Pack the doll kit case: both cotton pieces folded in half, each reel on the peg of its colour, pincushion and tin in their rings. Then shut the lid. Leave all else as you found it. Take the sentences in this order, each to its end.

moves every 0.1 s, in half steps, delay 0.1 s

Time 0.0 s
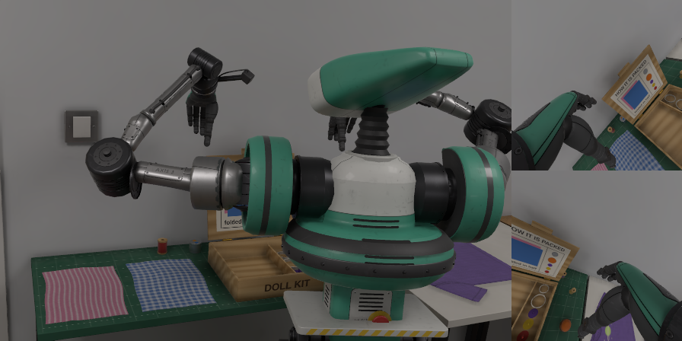C517 R561591629501600499491501600096t515488623i521606624m504606625r487607622l472604602e645565595 L476591615500600500508500400096t515512623i521394624m504394625r488393622l472396602e434591536

hold
Lm500502500
Li498500500m500519499r500511501l500502501
Li496500500m500544485r500542494l502524507
Li495500500m501555462r502563467l506554496
Lm502540457r503550448l507561468
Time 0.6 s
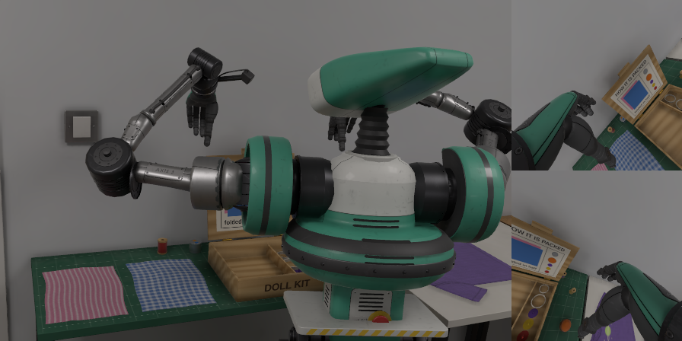C517 R561591629501600499491501600096t515488623i521606624m504606625r487607622l472604602e645566595 L476591615500600500508500400080t515512623i517394624m504440609r488438613l474424609e434591536

Li498500500m502517470l505538455
Lm501504488l501511465
Lm500501494l500500486
Lm500500495r500499495l500499494
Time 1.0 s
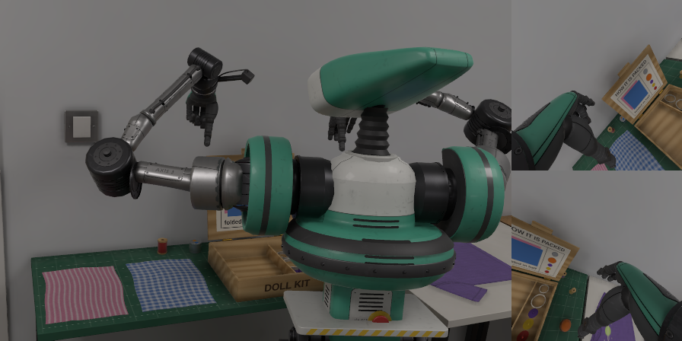C517 R561591629501600499491501600096t515488623i521606624m504606625r487607622l472604602e645566595 L476591615500600500508500400072t515512623i515395624m506456579r490460571l478462564e434591536

Rm500498500
Ri498500500m500481499r500489501l500498501 Lr500500498
Ri496500500m500456485r500458494l502476507 Lr500500499
Ri495500500m502445462r502437467l506446496
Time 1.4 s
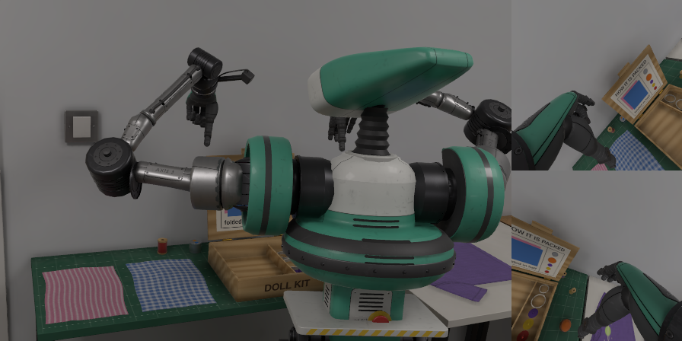C517 R561591629501600499491501600091t515488623i519605624m504583622r487589622l472597606e645566595 L476591615500600500508500400072t515512623i515394624m506456574r490460567l479461560e434591536

Rm502460457r503450448l507439468
Ri498500500m502483469l505462455
Rl501489465
Rm500499494l500500486
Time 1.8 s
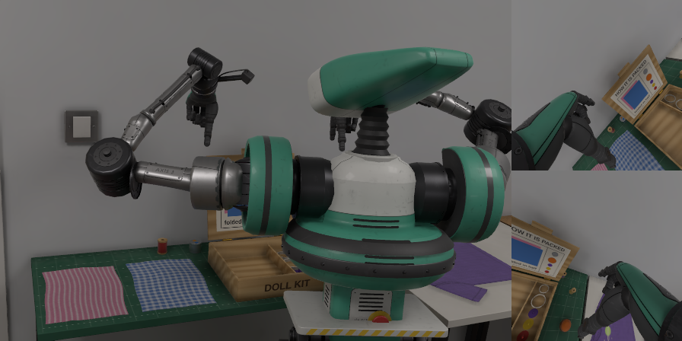C517 R561591629501600499491501600072t515488623i516605624m506544579r490539571l479538566e645566595 L476591615500600500508500400072t515512623i515394624m506456574r490460566l479461560e434591536

Rm500500496r500501495l501500495
Rl501501497 B499501500
Rr500500498l501500498 B496505502
Rr500500499l500501499 B492510503
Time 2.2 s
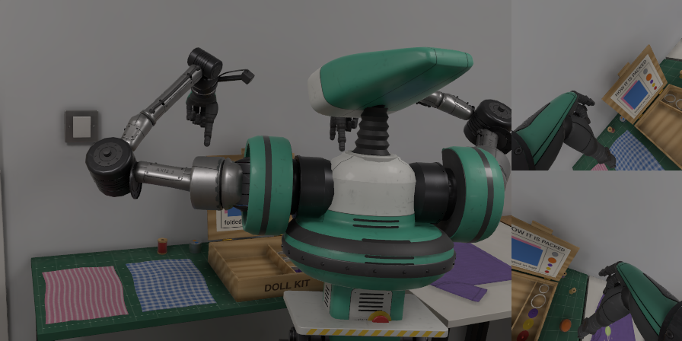C517 R561591629501600499491501600072t515488623i515605624m506544575r490540567l479538561e645566595 L476591615500600500508500400072t515512623i515394624m506456574r490460566l479461560e434591536

B488516505
B484521506
B480525508
B477529509
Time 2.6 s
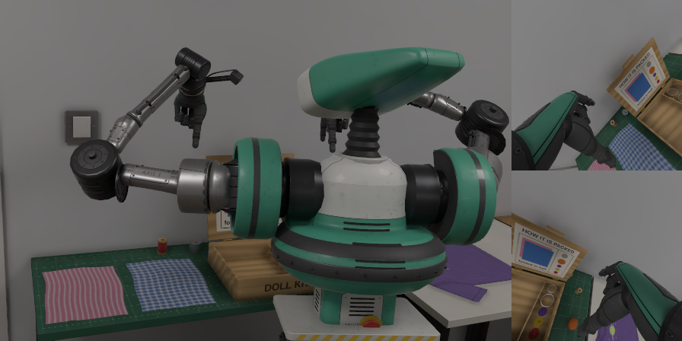C517 R550591622501600499489501599072t515488623i515606624m506544575r490540566l479539560e635566588 L466591606500600500510500400072t515512623i515394624m506456574r490460566l479461560e426591526

B474532510
B472535511
B470537512
B469539512
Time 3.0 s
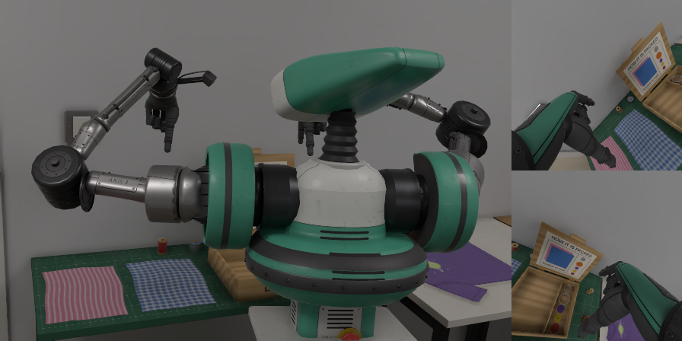C517 R536591610501600499487501599072t515488623i515606624m506544575r490540566l479539560e624566581 L452591592500600500512500401072t515512623i515394624m506456574r490460566l479461560e416591513

B468540512
B468541512
B468540513
B469539512
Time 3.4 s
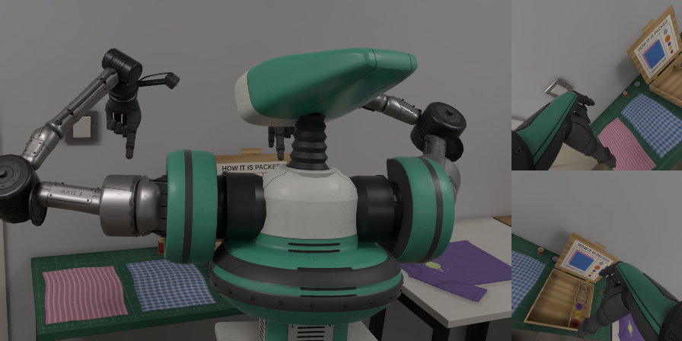C517 R514591592501600499483501598072t515488623i515606624m506544575r490540566l479539560e601566565 L431591570500600500516500401072t515512623i515394624m506456574r490460566l479461560e396591488

B471536511
B473534510
R503500502 B475531510
B478528509
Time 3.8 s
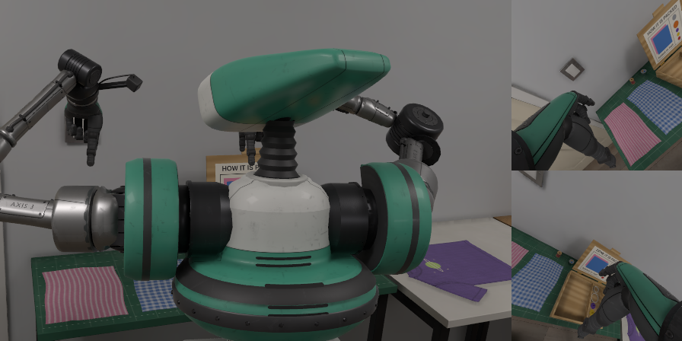C517 R498591577501600500480501598072t515488623i515606624m506544575r490540566l479539560e586565553 L415591553500600500520500402072t515512623i515394624m506456574r490460566l479461560e384591469

B482523508
B485519506
B489514504
B493509502
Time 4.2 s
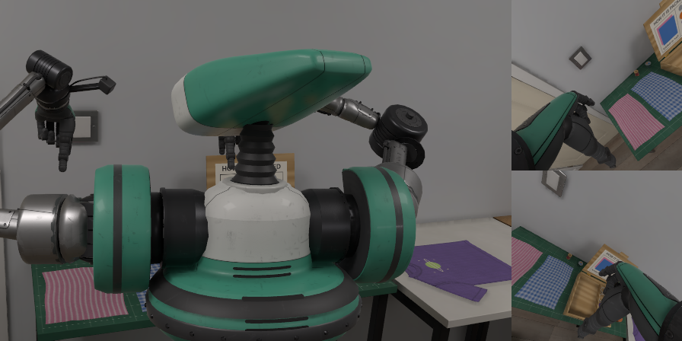C517 R489591569501600500478501598072t515488623i515606624m506544575r490540566l479539560e579565547 L407591543500600500521500402072t515512623i515394624m506456574r490460566l479461560e378591460

hold
hold
hold
R502504501 L502504501
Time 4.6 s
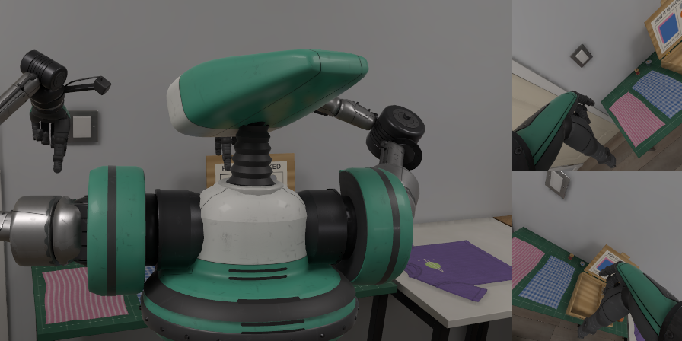C517 R489591568501600499478501597072t515488623i515606624m506544575r490540566l479539560e577566545 L406591542500600500521500402072t515512623i515394624m506456574r490460566l479461560e376591458

R498514499e498520506 L498514499e501516506
R497528500e495538514 L497528500e497536513
R499542504498500499500e494554518 L499542504498500499500e497554518
R501550506e494562521 L499548504e498560516
